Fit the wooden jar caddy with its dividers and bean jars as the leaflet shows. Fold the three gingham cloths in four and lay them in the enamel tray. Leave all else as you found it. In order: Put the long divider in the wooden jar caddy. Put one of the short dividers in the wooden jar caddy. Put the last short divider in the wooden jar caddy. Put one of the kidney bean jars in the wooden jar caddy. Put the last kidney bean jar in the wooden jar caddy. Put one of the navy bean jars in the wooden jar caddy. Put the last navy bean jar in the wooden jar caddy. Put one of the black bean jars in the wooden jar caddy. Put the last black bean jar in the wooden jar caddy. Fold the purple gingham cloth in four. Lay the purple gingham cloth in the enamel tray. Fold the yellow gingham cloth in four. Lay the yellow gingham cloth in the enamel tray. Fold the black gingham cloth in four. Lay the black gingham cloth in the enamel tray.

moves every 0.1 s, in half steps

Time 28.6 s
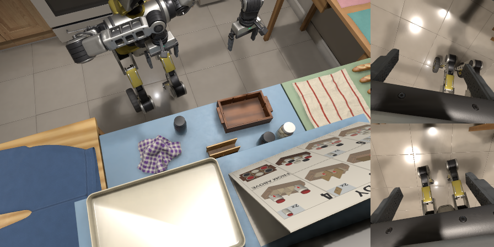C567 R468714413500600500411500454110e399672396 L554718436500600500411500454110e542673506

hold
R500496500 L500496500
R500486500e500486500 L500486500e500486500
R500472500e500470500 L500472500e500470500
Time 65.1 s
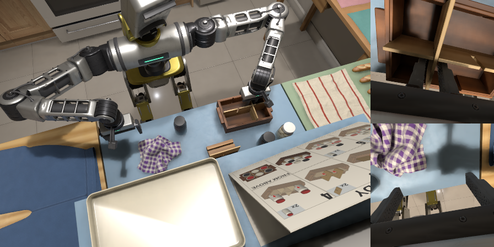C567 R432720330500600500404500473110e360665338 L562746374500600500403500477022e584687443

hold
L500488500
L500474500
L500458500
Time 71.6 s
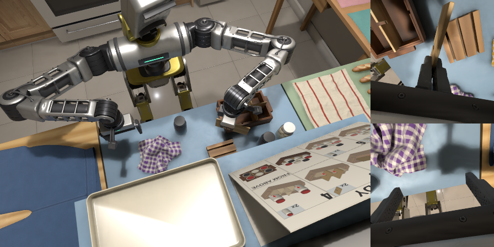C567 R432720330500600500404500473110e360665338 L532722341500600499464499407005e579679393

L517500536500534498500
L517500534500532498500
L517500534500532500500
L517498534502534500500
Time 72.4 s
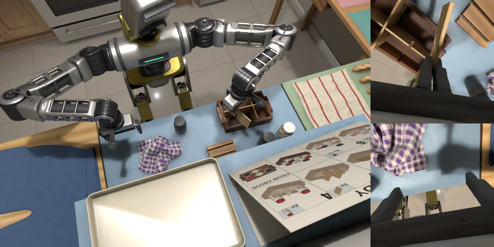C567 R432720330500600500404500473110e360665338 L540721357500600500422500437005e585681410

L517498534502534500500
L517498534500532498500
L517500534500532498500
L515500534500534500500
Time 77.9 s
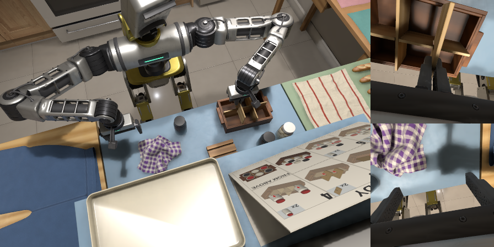C567 R432720330500600500404500473110e360665338 L547734370499600503403500477005e586686428

L500506500
L500510500
L500512500
L500512500
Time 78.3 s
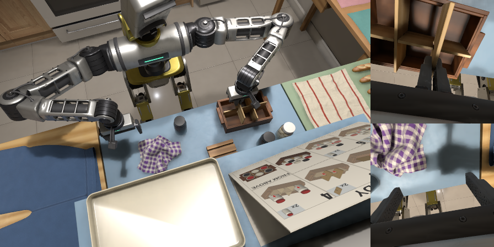C567 R432720330500600500404500473110e360665338 L547736370499600503403500477005e586686428

L500510500
L500510500
L500512500
L500512500
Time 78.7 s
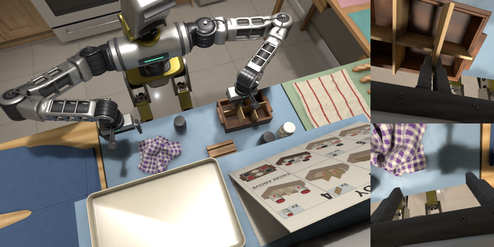C567 R432720330500600500404500473110e360665338 L547738370499600503403500477005e586687429

L500512500
L500512500
L500500500
hold
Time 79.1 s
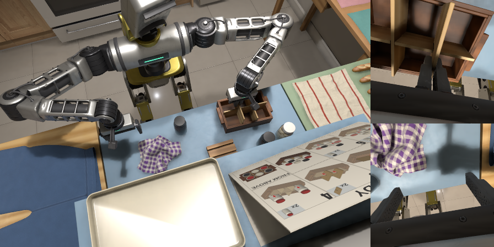C567 R432720330500600500404500473110e360665338 L547738370499600504403500477005e586687429

hold
hold
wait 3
L500504500
L500508500
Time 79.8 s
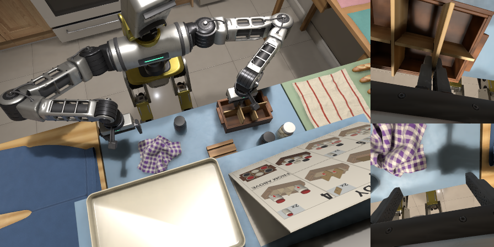C567 R432720330500600500404500473110e360665338 L547739370499600504403500477005e586687429

L500510500
L500512500
L500510500
hold
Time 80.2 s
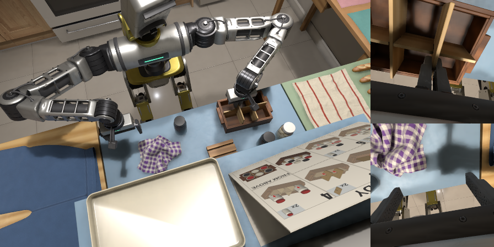C567 R432720330500600500404500473110e360665338 L547740370499600503403500477005e586687429

L500506502
L500508502
L500508500
L500506500
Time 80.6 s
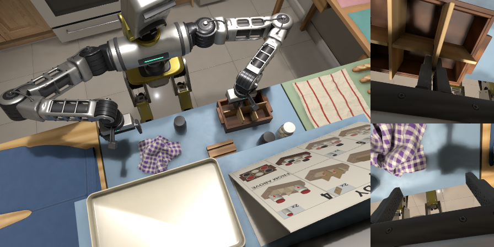C567 R432720330500600500404500473110e360665338 L547741370499600503403500477005e586687429

L500506500
L500506500
L500508500
hold
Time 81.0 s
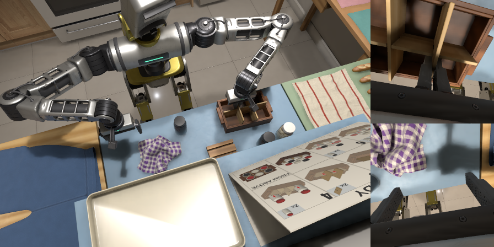C567 R432720330500600500404500473110e360665338 L547742370499600503403500477005e586688429

L500506500
L500506500
L500506500
L500506500
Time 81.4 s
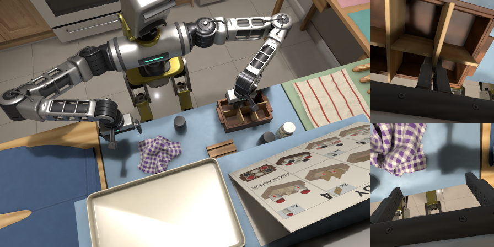C567 R432720330500600500404500473110e360665338 L547743370499600503403500477005e586688429

L500506500
L500506502
L500508502
hold
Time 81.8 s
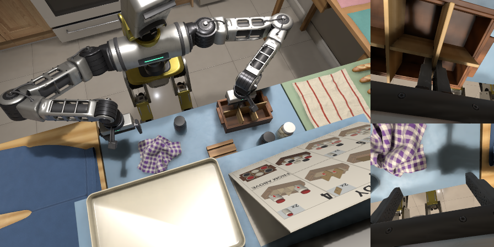C567 R432720330500600500404500473110e360665338 L546743370499600503403500477005e586688429

L500506500
L500506500
L500506502
L500508502
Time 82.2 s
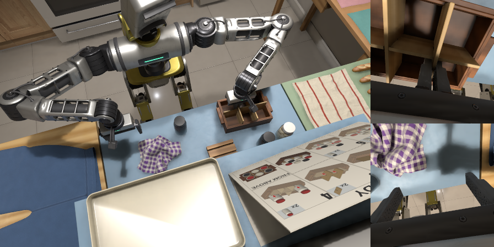C567 R432720330500600500404500473110e360665338 L546744370499600503403500477005e586688429

hold
L500506500
hold
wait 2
L500504502
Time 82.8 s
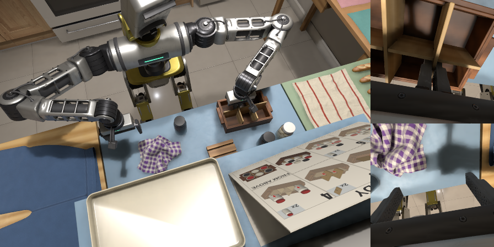C567 R432720330500600500404500473110e360665338 L546745370499600503403500477005e586688429

L500506502
L500508502
hold
L500506502
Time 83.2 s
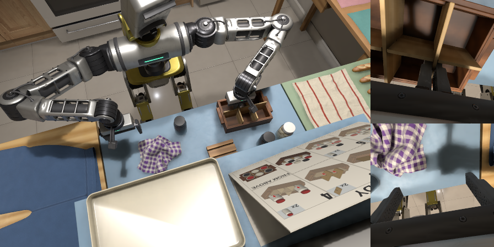C567 R432720330500600500404500473110e360665338 L546745370500600503403500477005e586688429

L500506502
L500508502
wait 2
L500508502
hold
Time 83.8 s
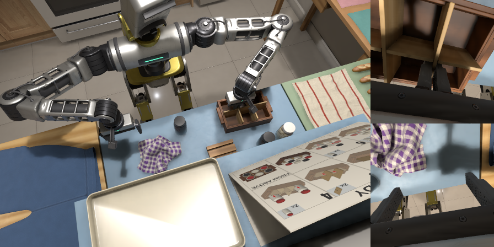C567 R432720330500600500404500473110e360665338 L546746370499600503403500477005e586688429

L500510502
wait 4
L500500500
L500502502500500500517
hold
hold
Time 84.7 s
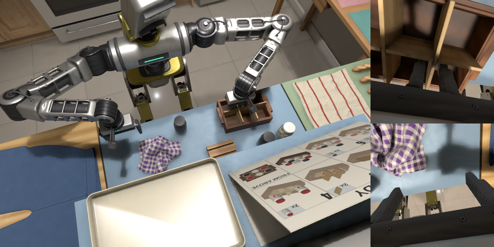C567 R432720330500600500404500473110e360665338 L546746370499600503403500477022e586688429

hold
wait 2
L500486500
L500468500
L500450500
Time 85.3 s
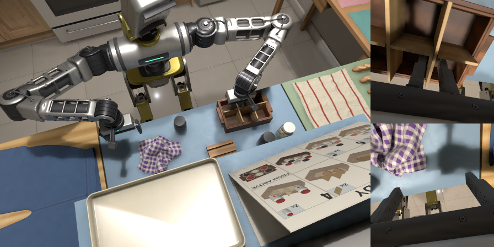C567 R432720330500600500404500473110e360665338 L546741370499600503403500477022e586688429

L502436498
L510426494
L520426486500498500509
L537444473493492496500
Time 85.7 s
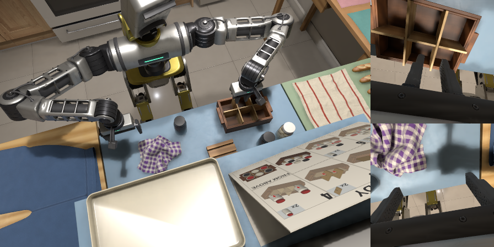C567 R432720330500600500404500473110e360665338 L550725368500600502403500476031e586685428

L552466460485484493511
L566482453484480490500
L573490449484480490508
L573494447482480490500
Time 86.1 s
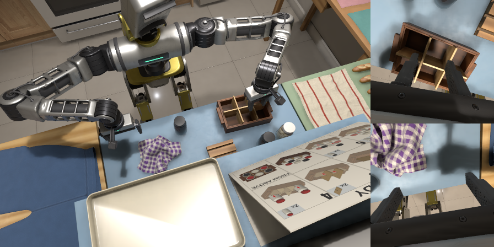C567 R432720330500600500404500473110e360665338 L564721357507599490408503462047e586685428

L573494447482480490509
L575494447481482492500
L575494447481482492508
L575492447482480490500
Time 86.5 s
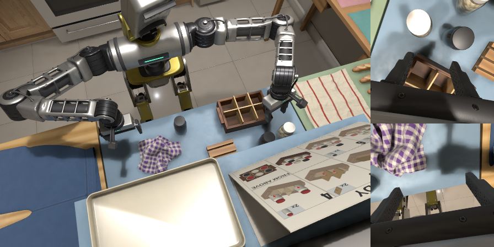C567 R432720330500600500404500473110e360665338 L581720346515596479415502448064e586685426

L573492447482480490510e498496481
L571492448482480490500e500496484
L569494450482480490500e498496479
L565502447487486493500
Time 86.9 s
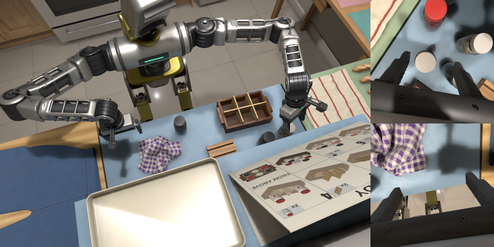C567 R432720330500600500404500473110e360665338 L597718334526592470424500436074e586685422

L564508444493494494500
L557516445497498497500
L548518449
L535516461
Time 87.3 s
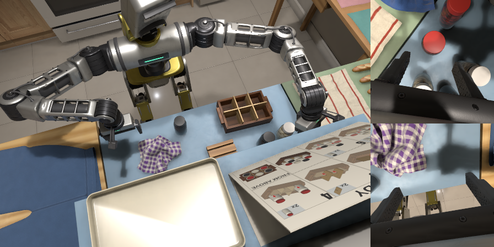C567 R432720330500600500404500473110e360665338 L609721323527591468425500434074e585685411

L522512474
L509506486
hold
L500500500
hold
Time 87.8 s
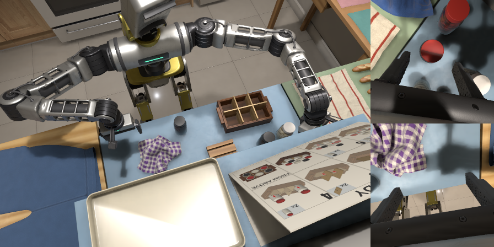C567 R432720330500600500404500473110e360665338 L611723320528591468425500434074e584686408

hold
hold
L501508496
L503516495500500500496
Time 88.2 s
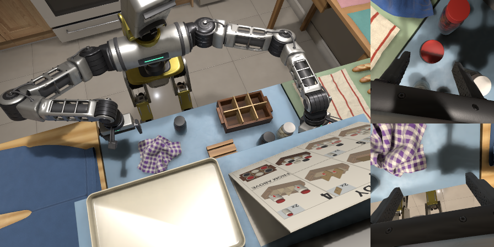C567 R432720330500600500404500473110e360665338 L611724320528591468425500434074e584686408

L508526490
L511534486500500500497
L511538486
L511536488
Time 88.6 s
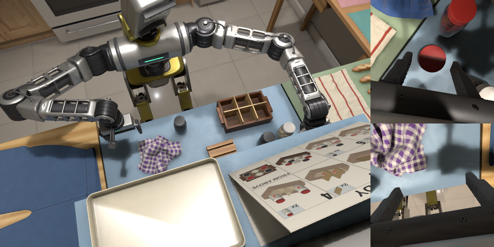C567 R432720330500600500404500473110e360665338 L613731317527591468424500434067e584688405

L508528490
L506520493
hold
L502502498
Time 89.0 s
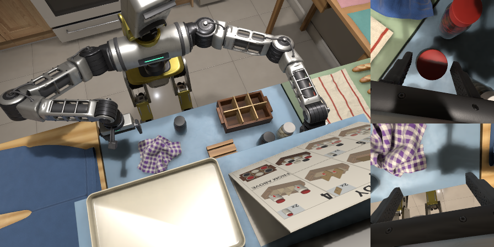C567 R432720330500600500404500473110e360665338 L614735316528591468425500434067e583690403

hold
hold
hold
L498500500500500500481
hold
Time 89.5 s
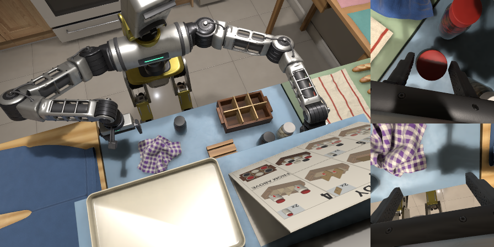C567 R432720330500600500404500473110e360665338 L614735316528591468425500434049e583690403

hold
L500500500
L500500500500500500460
L500500500500500500460
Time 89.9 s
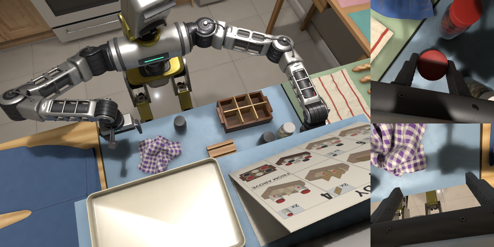C567 R432720330500600500404500473110e360665338 L614735316528591468425500434047e583690403

L500500500500500500490
L500500500500500500490
L500500500500500500490
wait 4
L500486502
L500470508
L503456525500504500500
L504450546500508500500
